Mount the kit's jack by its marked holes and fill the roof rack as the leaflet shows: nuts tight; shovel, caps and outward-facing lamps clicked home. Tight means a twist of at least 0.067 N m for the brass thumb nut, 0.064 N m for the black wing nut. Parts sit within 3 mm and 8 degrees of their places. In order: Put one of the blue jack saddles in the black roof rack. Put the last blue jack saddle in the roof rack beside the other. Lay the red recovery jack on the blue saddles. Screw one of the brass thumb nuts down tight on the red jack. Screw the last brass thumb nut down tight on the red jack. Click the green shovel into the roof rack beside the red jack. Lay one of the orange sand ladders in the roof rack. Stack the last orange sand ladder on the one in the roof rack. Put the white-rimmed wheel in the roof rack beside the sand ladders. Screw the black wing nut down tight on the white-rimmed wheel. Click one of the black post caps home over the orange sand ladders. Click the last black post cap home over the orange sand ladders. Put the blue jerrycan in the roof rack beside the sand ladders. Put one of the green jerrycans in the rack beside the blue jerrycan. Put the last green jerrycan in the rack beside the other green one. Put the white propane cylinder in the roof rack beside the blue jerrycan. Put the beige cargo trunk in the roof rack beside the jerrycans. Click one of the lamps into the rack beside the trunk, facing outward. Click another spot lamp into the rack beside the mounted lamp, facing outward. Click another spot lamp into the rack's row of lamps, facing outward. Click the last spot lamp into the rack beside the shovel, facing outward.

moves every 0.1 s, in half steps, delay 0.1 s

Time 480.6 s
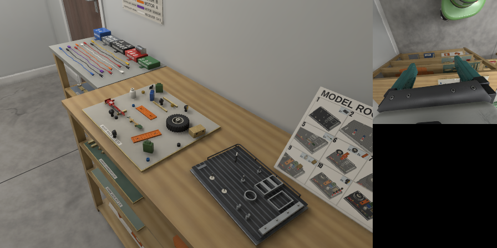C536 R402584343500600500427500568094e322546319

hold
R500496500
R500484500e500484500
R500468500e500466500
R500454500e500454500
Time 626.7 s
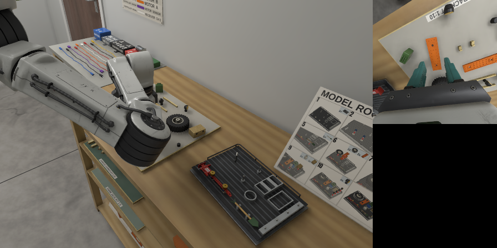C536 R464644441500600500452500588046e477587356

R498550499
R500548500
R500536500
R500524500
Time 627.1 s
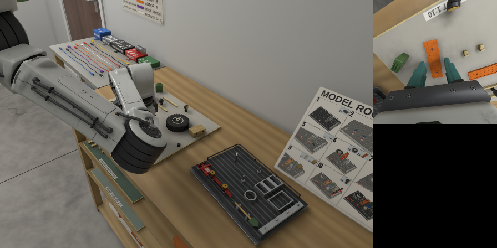C536 R464654441500600500452500588046e475592356

R500516500500502500474
R500508500
R500504500500500500500
hold
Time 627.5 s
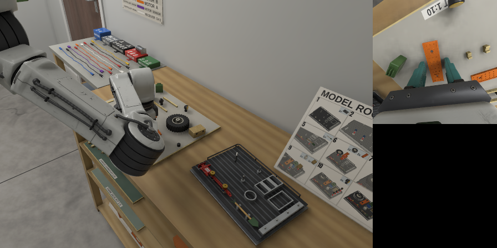C536 R464657441500600500452500588046e474594356

hold
hold
hold
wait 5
R500476500
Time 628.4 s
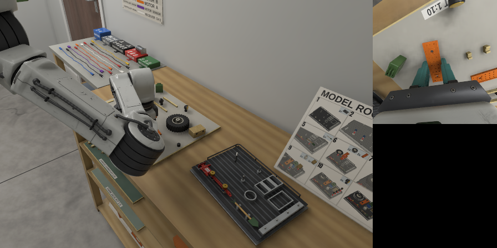C536 R464657441500600500452500588031e474594356

R501450498e514476499
R505426497e521462497
R516418490
R553432470500498500500
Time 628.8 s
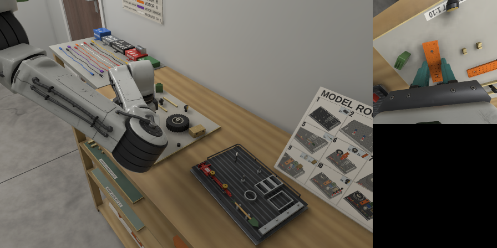C536 R465648441500600500452500588031e476590356

R593456446
R616478432499498502500
R622490428500496500500e488458441
R624494428500496500500e490460451
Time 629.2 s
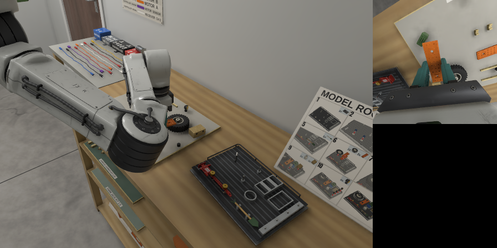C536 R481638431500600500451500587031e477580346

R626494427500496500500e490466462
R626494427e493472472
R624496428500496497500e499474486
R624494428500496497500e505472494
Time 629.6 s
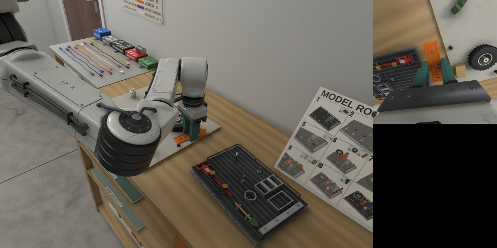C536 R508637417499600500448499586031e475573338

R623494427498496499500
R626494427
R622498431501496498500
R605516438e522494535
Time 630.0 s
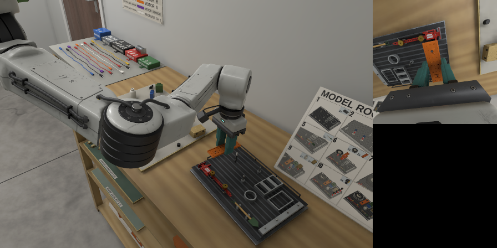C536 R535636402499600500446500584031e477568339

R583536451498498499500e520504541
R548544473e513514533
R518542492
R503526500
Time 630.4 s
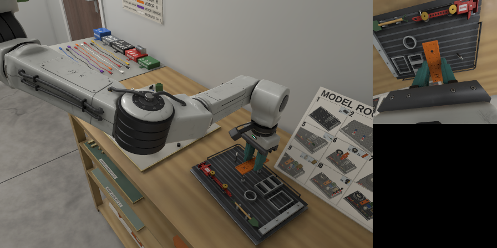C536 R553641392499600500445499583031e481569346

hold
hold
hold
hold
hold
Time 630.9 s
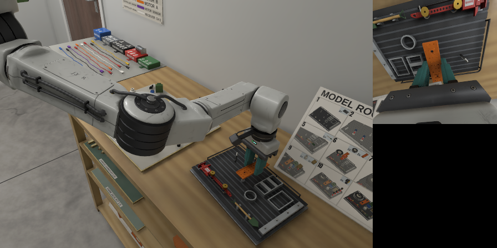C536 R553645392500600500445500583031e481571347

hold
R498502499500498500500
R498504499
R500506500
R500506500
R500506500
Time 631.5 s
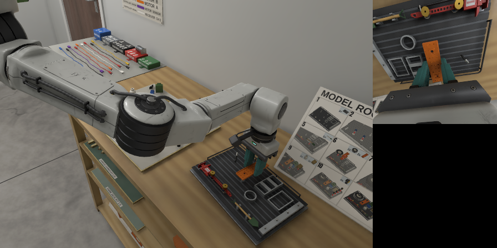C536 R553646392500600500444500583031e481571348

R500506500
R500506500
R500508500
R498510499
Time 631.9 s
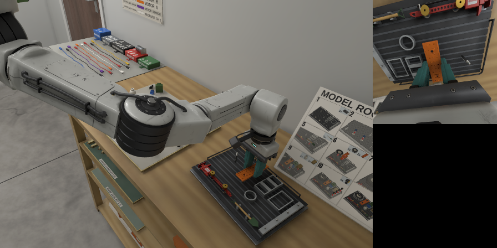C536 R553647392500600500444500583031e481572348

R499510502
R500510500
R500510500
R500510500
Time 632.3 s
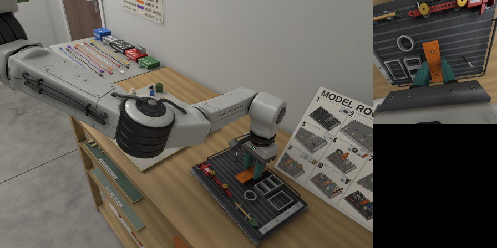C536 R553650392500600500444500583031e481573349

R500508500
R500508500
R500508500
hold
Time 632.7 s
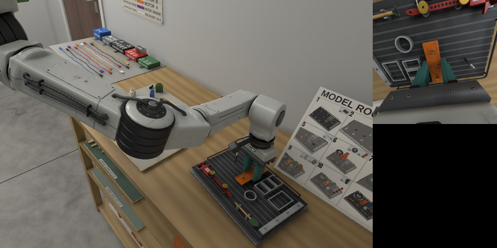C536 R553652392500600500444500583031e480574349

hold
R498502499500500500510
R498502499500500500505
hold
hold
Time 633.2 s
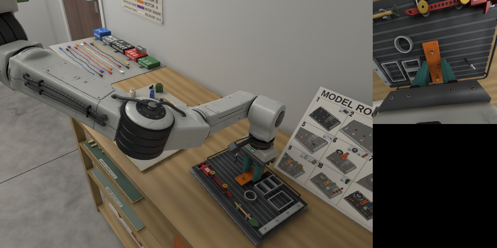C536 R553652392500600500444500583031e480575349

hold
hold
hold
hold
R500474500
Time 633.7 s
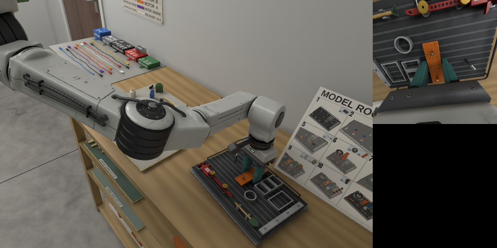C536 R553652391500600500444500583036e480575349

R499448502500498500510e502470486
R491426511500494500500e502460480
R475422526500486500500e500458476
R443444556500470500500e496474478
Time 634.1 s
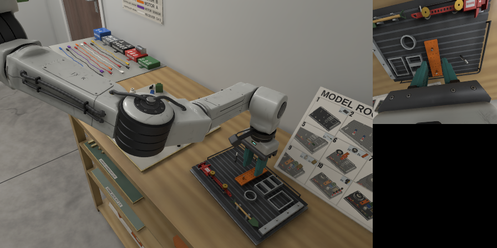C536 R552643392500600500443500582036e481570347

R413476584500454500500e495492485
R397496602502446501500e498500496
R395502602500444503500e503504508
R395504602499444502500e508506521
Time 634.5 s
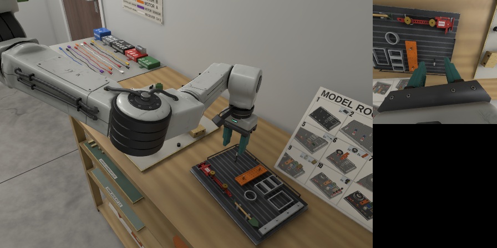C536 R536636408501600500421501562046e480567343

R393506603500444500500e513506530
R393504603502444501500e518506543
R395504602502444501500e520506553
R396504603502444501500e523506565
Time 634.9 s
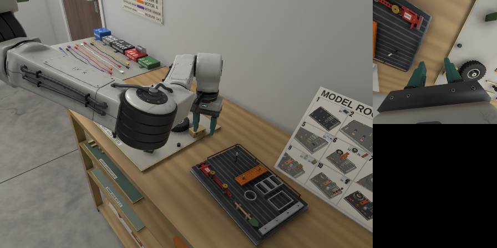C536 R514636428501600500403501526046e482568349

R396504603500444500500e523506574
R395504602500444500500e523508586
R395504602499444502500e520506595
R397502602500444503500e517502602
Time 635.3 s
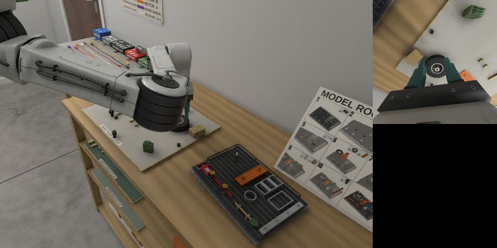C536 R491637450501600500401501485046e487569364

R397502602502444501500
R396504600502446501500
R400510596500448500500
R429518568500464500500e491508586
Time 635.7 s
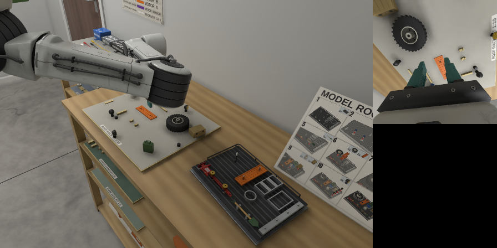C536 R469638471500600500415500447046e488570388

R463522536500480500500
R489516512
hold
hold
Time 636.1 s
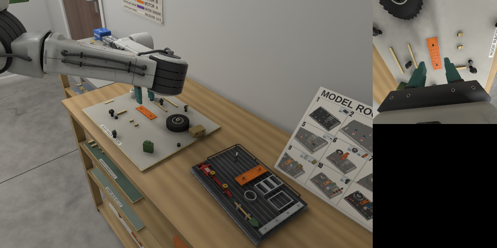C536 R459642480500600499427500432046e487572400

hold
hold
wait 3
R498512499
R498526499
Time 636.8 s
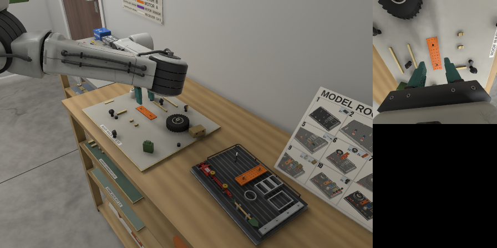C536 R459642480500600500427500432046e487572400

R498544499
R500552500
R500548500
R500536500
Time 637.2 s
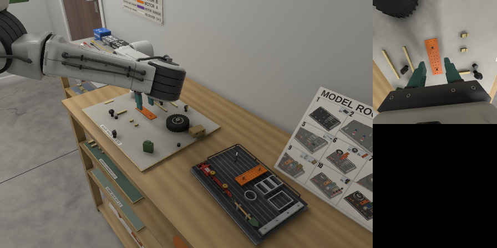C536 R459651480500600499427499432046e485577400

R498524499
R500514500503500500474
R500508500
R500504500500500500500
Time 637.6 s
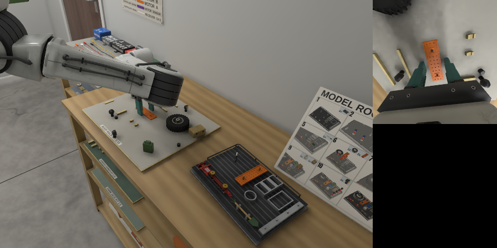C536 R459656480500600500427500432046e484580400

hold
hold
hold
hold
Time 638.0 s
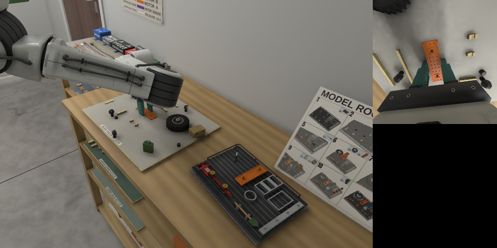C536 R459657480500600500427500432032e484581400

hold
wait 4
R500476500e506482500
R501450498e511468499
R504428495500502500500e515458492
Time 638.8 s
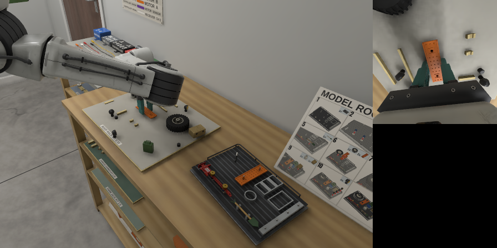C536 R459654480500600500427500432031e484579400

R512420486500506500500
R543432458500522500500
R575456427499540502500
R595478407499550502500e506488391
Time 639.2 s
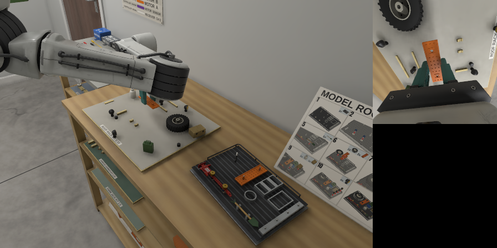C536 R465639474500600500419501441031e488571394

R599490403500554500500e499488390
R601496400500554500500e490492393
R603496401500554500500e485494402
R603496401498556499500e482494412
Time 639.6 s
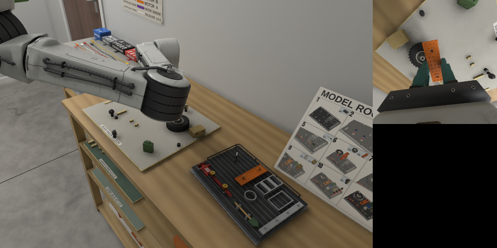C536 R486637454500600501403500476031e488569371

R601496400498554499500e479494421
R601496400500554500500e477494426
R603496401500554500500e479496442
R603494401498554499500e480496450
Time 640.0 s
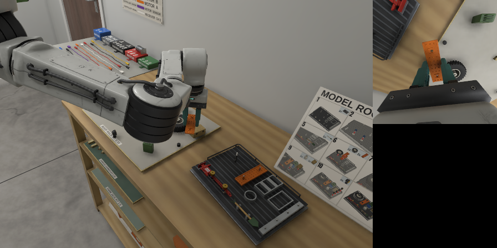C536 R508637434500600500401500516031e484568353

R600496401498554499500e485494463
R600496401500556500500e487494470
R603496401500554500500e490492478
R603494401498554499500e495496490
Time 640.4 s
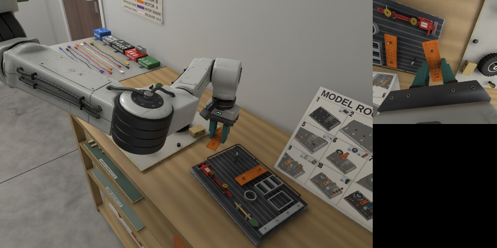C536 R530636413499600500415499553031e480567345

R599498403498552499500e502498501
R584520417498546499500e505506512
R567540436500536497500e507514519
R538546466500520497500e504522520
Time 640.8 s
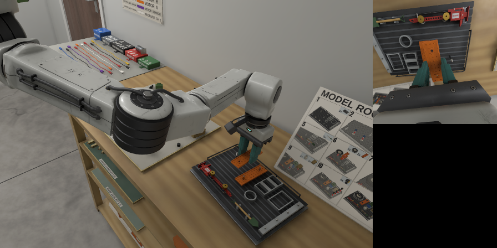C536 R550638395499600500439499580031e480567345

R515540486
R502524501
hold
R499500502500500500500
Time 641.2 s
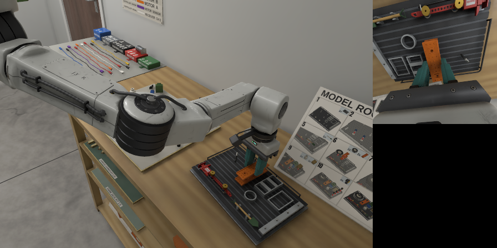C536 R553645392500600500444500583031e481571347

hold
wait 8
R500502500
R500504500
R500506500
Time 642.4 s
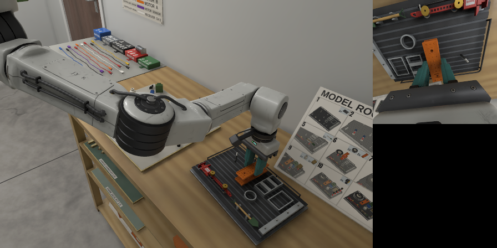C536 R553645392500600500444500583031e481571348

R500506500
R497506500
R497504500
R500506500
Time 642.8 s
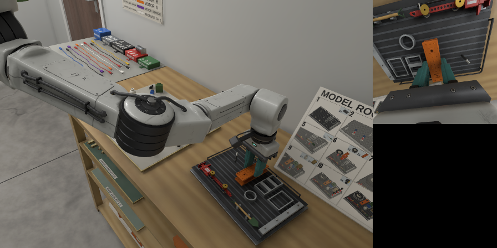C536 R553647392500600500444500583031e481572348

R500508500
R500510500
R500508500
R500510500
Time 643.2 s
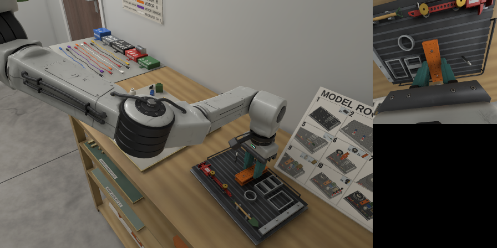C536 R553648392500600500444500583031e480573348

R500508500
R500506500
hold
hold
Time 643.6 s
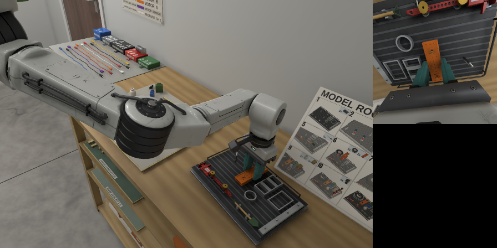C536 R553650392500600500444500583031e480574349

R498500499
hold
hold
R500500500500500500510
R500500500500500500505
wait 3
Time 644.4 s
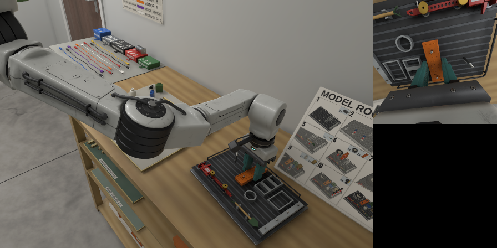C536 R553650392500600500444500583038e480574349

hold
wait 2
R500478500
R497454503500500500494
R489432512e503462481
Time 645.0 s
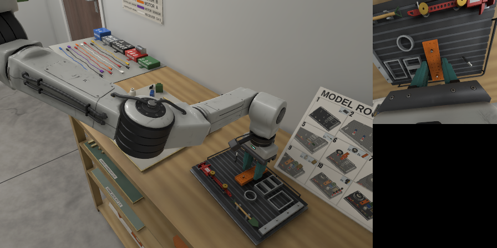C536 R553648392500600500444500583036e480573349

R476428527
R450450557
R426480584499502502500e497498495
R414500600e500506506
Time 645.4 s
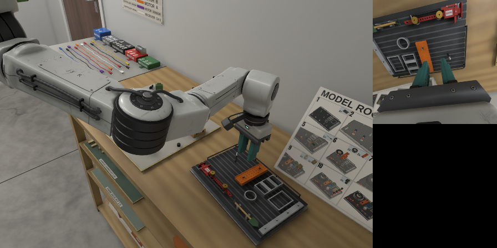C536 R545636400501600500444500583030e480567345

R413504602
R412506603
R413504602502502501500e509518532
R412504601e513514540
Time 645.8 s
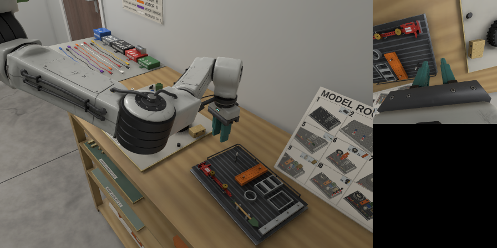C536 R527637421500600499445501584030e481570348

R413504599e515516550
R413506602e515518559
R413506602500502500500e516520567
R413508602e513520573
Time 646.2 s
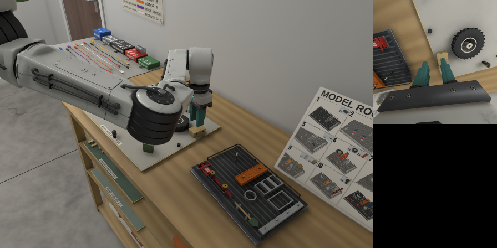C536 R508638442500600500446500584030e484573358

R417512595e511520576
R443518565
R471522533
R491516511
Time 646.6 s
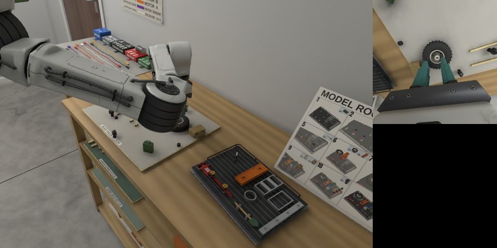C536 R494641458500600499447501585030e486577372

R497506503
hold
hold
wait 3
R500512500
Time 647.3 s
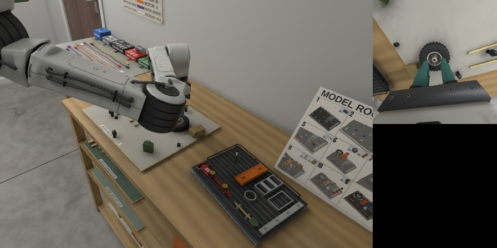C536 R493642459500600500447500584030e485579374

R501524498
R500528500
R500522500
R498518499
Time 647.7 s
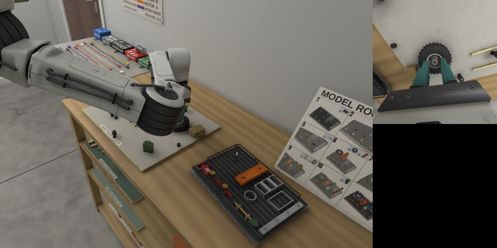C536 R493647459500600500447500585030e485581374

R498514499500500500477
R500510500
hold
hold
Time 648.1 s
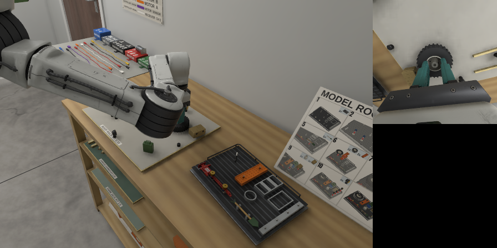C536 R493650459500600500447500585030e484583374

hold
hold
hold
hold
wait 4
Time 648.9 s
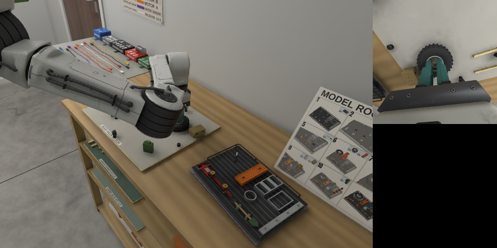C536 R493650459500600500447500585015e484583374

R500478500
R500452500e510472495
R504428495e514458493
R511418488e513456485
